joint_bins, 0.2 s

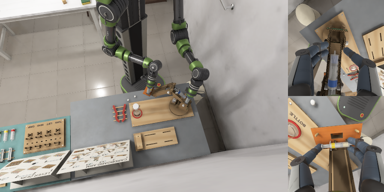R joints -23 -20 116 -40 -92 -94, 348 -184 931, 2 2 -100, -43 91 1, 62, tips 0 -43 145, 12 37 146, -12 36 146. L joints -25 25 81 25 -74 140, 594 -65 1027, 0 1 -100, 43 -90 -1, 37, tips 0 28 145, 12 -27 146, -12 -27 146. Torso joints 780. Base. Camera 721 -547 2096, -29 23 -93, 64 77 -1

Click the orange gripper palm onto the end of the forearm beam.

128 128 128 128 128 128 96 128 128 128 128 128 128 128 128 128 128 128 128 128 128 128 76 128 128 128 128 128 128 128 128 128 128 128 128 128
